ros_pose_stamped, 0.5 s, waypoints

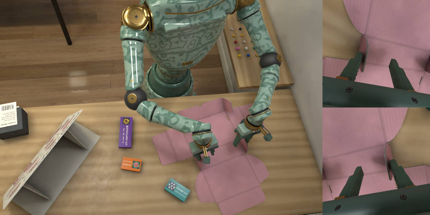R 606 -92 76, 26 18 -95, 2 -98 -18, 55. L 601 89 78, 26 -18 -95, 3 -98 19, 55. Base. Camera 815 -451 1243, -38 20 -91, 33 94 7
right_pose: {position: {x: 0.6057, y: -0.0919, z: 0.0763}, orientation: {x: -0.987, y: 0.002, z: -0.129, w: 0.092}}
right_gripper: {position: 0.0553}
left_pose: {position: {x: 0.6012, y: 0.0893, z: 0.0780}, orientation: {x: 0.987, y: 0.025, z: 0.128, w: 0.092}}
left_gripper: {position: 0.0552}
base: {forward: 0.0000, left: 0.0000, turn_left: 0.000}

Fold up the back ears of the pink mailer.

right_pose: {position: {x: 0.6052, y: -0.0649, z: 0.0423}, orientation: {x: -0.976, y: 0.010, z: -0.087, w: 0.199}}
right_gripper: {position: 0.0552}
left_pose: {position: {x: 0.6021, y: 0.0628, z: 0.0440}, orientation: {x: 0.974, y: 0.033, z: 0.091, w: 0.204}}
left_gripper: {position: 0.0551}
